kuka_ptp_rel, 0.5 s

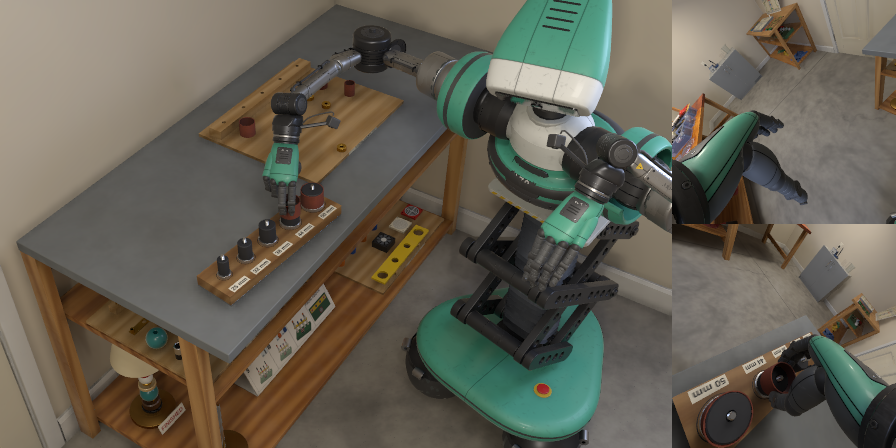R joints -31 88 50 108 106 -58 -28, 508 -372 93, 2 1 -100, 77 64 2, 42, tips 15 17 124, 23 74 125, 6 74 125, -10 42 56, -22 41 51. L joints 129 74 -69 125 91 -98 50, 441 250 308, 0 0 -100, -100 0 0, 96, tips 15 12 123, 21 -106 124, 4 -106 125, -13 -107 122, -28 -104 102. Torso joints 132. Base. Camera 1440 750 1337, -52 -54 -67, -73 69 1

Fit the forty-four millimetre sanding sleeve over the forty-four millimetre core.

R: PTP_REL {A1 -1.03, A2 0.01, A3 -2.06, A4 -0.06, A5 -0.34, A6 2.81, A7 -1.04}
R: GRIP(26.9)
